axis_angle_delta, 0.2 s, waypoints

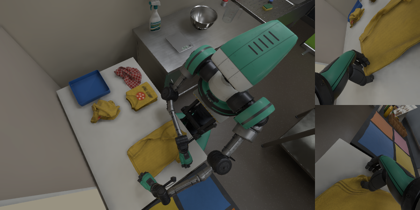R 361 189 837, -1 -7 -100, 11 99 -7, 44, tips 15 17 125, 21 76 125, 4 76 125, -13 77 122, -27 79 109. L 641 162 836, 17 -1 -99, -13 99 -3, 36, tips 15 -21 124, 21 -72 125, 4 -72 126, -13 -73 122, -28 -75 109. Base. Camera 629 162 1916, -28 -34 -90, -83 55 5

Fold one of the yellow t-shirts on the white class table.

right position: 0.1 -0.1 -0.1; rotation: 0.82 0.14 -0.55 0.4; gripper: 4.3; thumb: 0.0 -0.1 -0.1; middle: 0.0 0.0 0.0; ring: 0.0 -0.1 0.0; little: 0.0 0.0 0.0
left position: 0.0 0.1 -0.2; rotation: -0.44 0.88 -0.17 0.6; gripper: 3.5; thumb: 0.0 0.0 0.0; index: 0.0 0.0 0.0; middle: 0.0 -0.1 0.0; ring: 0.0 0.0 0.0; little: 0.0 0.0 0.0
base: 0.0 0.0 0.0
